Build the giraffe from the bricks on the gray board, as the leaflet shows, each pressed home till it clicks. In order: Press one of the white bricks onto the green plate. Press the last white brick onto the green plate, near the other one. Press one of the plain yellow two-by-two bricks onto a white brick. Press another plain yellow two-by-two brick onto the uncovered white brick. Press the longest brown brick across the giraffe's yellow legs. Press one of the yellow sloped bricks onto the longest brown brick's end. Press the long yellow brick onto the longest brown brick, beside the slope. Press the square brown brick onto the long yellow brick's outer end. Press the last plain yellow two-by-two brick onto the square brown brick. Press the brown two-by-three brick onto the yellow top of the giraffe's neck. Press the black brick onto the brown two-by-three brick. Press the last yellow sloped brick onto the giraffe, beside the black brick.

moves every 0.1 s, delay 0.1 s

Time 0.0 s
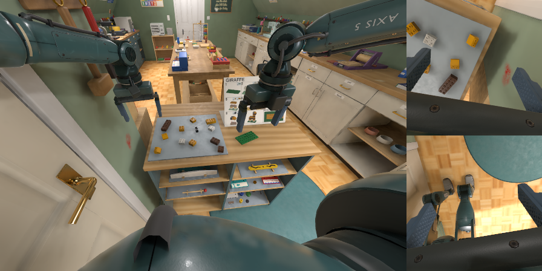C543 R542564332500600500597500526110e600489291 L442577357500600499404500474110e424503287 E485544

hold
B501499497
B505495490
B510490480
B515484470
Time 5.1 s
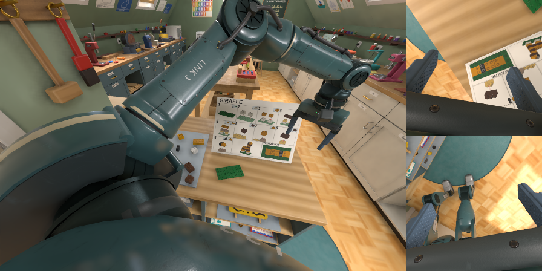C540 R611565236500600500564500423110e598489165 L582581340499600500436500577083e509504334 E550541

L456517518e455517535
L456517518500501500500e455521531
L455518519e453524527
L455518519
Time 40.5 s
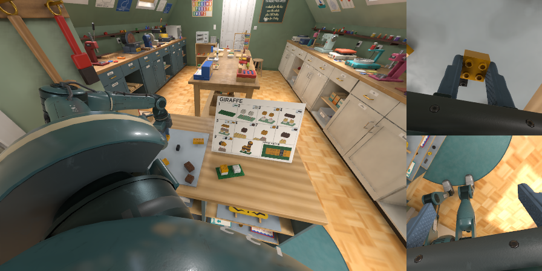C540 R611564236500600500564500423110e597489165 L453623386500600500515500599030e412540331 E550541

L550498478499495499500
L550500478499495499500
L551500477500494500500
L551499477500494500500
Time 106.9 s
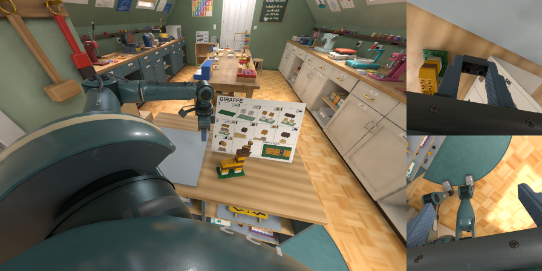C540 R611563236500600500564500423110e597489165 L505600363500600500496500600030e434539347 E550541

L544484479500496500500e539496516
L545487479500496500500
L544493480500495500500
L542500481499495499500
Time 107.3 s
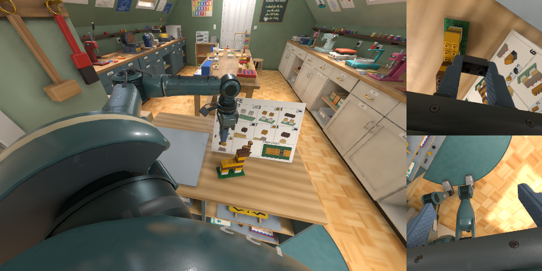C540 R611563236500600500564500423110e597489165 L522593355499600500490500599030e448538352 E550541

L533508484499496499500
L524514488
L514517494500499500500
L506516498
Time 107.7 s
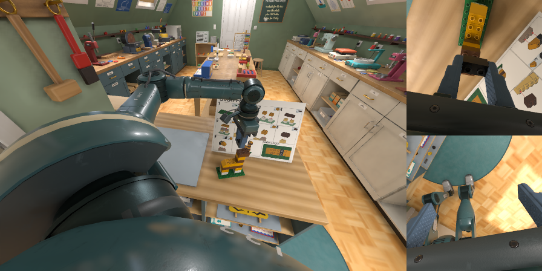C540 R611563236500600500564500423110e597489165 L538597348500600499484501599030e464541355 E550541

L502510499
hold
hold
L500500500
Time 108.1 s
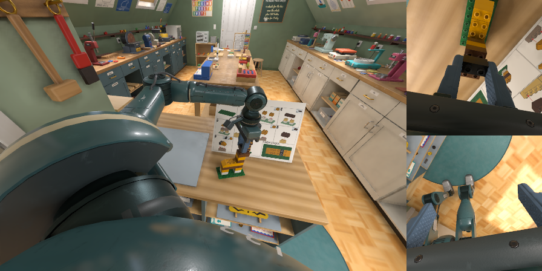C540 R611563236500600500564500423110e597489165 L539601348500600499483501599030e465542355 E550541

hold
L499502500
L498503500501500500500
L498503500
L499503500
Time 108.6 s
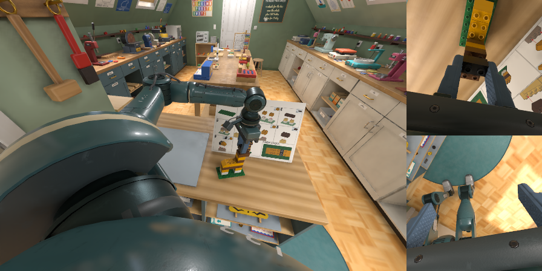C540 R611563236500600500564500423110e597489165 L539602348500600500483500599030e464542355 E550541

L500504500
L500506500
L501507500
L501508500
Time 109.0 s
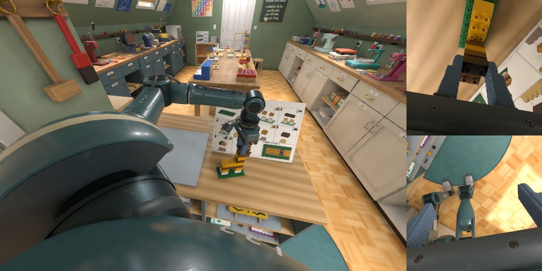C540 R611563236500600500564500423110e597489165 L539604348500600500483500599030e464543355 E550541

L500511500
L500512500
L500513500499500500500
L500512500
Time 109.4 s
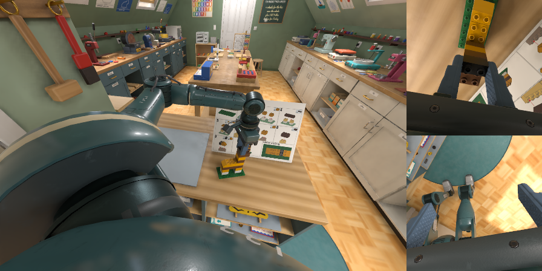C540 R611563236500600501564501423110e598489165 L539604348500600500483500599030e465543355 E550541

L500507500
L500501500
L500500500
hold
hold
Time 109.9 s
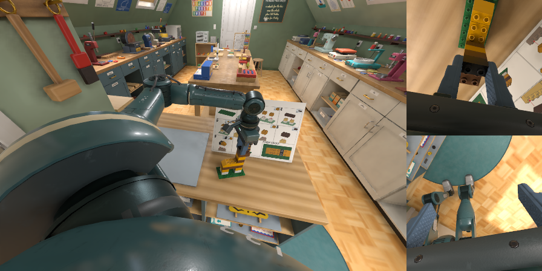C540 R611563236500600500564500423110e597489165 L539604348500600500483500599030e464543354 E550541

hold
L500500500500500500520
hold
hold
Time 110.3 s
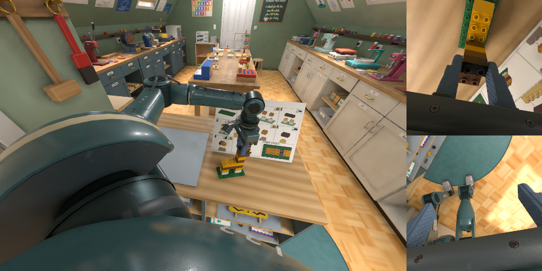C540 R611563236500600500564500423110e597489165 L539604348500600500483500599041e464543354 E550541

hold
L500498500
L500491500
L498483500e497489501
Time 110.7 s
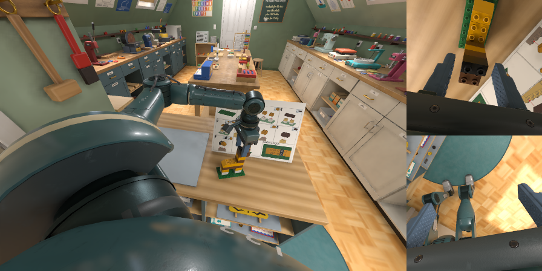C540 R611563236500600500564500423110e597489165 L539603347500600500483500599050e464543354 E550541

Re500500500 L484479501500501501500
L468479502500503501500e470491497
L457487504500504501500
L450496505500505502500
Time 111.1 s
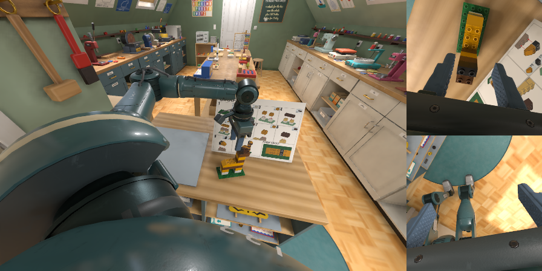C540 R611563236500600500564500423110e597489165 L526594348499600500487500599050e452538353 E550541

L448500505501505503500
L448504504501505503500
L448506504500505502500
L448507504500505502500
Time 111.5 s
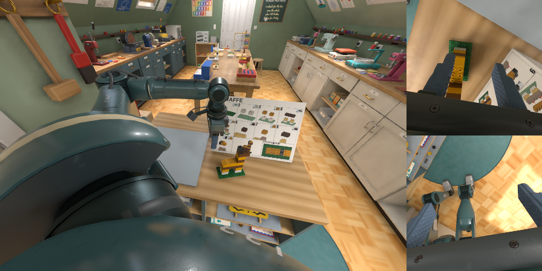C540 R611563236500600500564501423110e597489165 L503595350496600501495499600050e430538345 E550541

L449509504500505503500
L449510505500504503500
L449511505500504502500
L449512504500505502500
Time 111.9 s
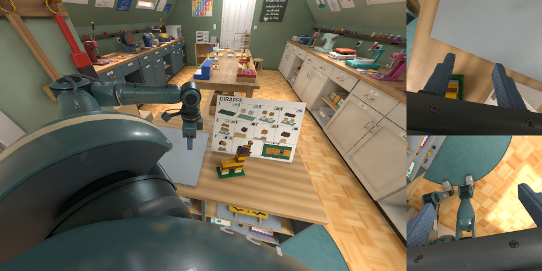C540 R611563236500600500564501423110e597489165 L483599352493600501501499600050e417537335 E550541

L449513504501505503500
L450513504501505503500
L449513505500505502500e478495465
L449514505500504502500e480496465
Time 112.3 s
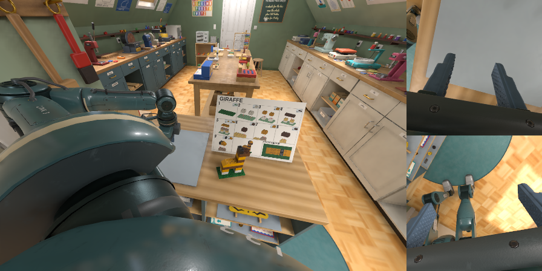C540 R611563236500600500564501423110e597489165 L458605353490599503510498600050e400534315 E550541

L451515504500504502500
L451515504500505502500
L449515505500505503500
L450514504500505503500e492496477
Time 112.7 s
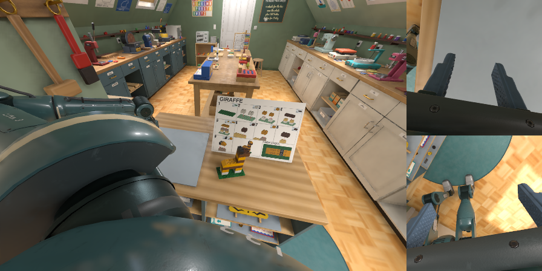C540 R611563236500600500564500423110e597489165 L436612355487599503517499599050e395531302 E550541

L451514504500505502500e494497480
L454514504500504502500e496499485
L460513503500503502500
L468511503501503501500
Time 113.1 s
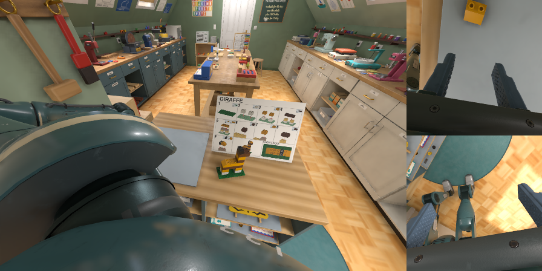C540 R611563236500600500564500423110e597489165 L415618356484599504523500597050e393530295 E550541

L472512503500503502500
L475514502500502502500
L483515502
L490514501500501500500
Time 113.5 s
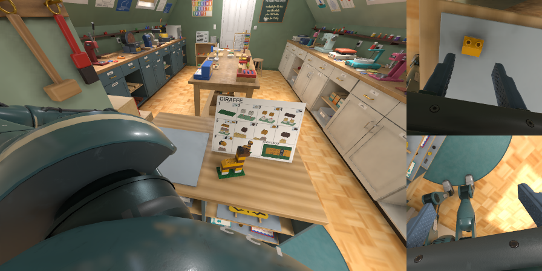C540 R611563236500600500564500423110e597489165 L405623357483598504526500597050e393530294 E550541

L496508500
L499503500
hold
hold
L500506499
